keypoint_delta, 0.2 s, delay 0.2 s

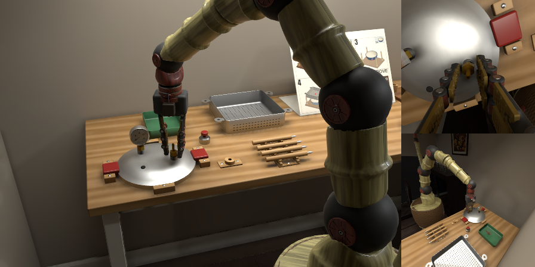R -92 591 1003, -1 100 1, 100 1 -9, 29. Base. Camera 664, -1 48 88, 100 2 0

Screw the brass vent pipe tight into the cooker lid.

R500500500509500499491500501 B500500500
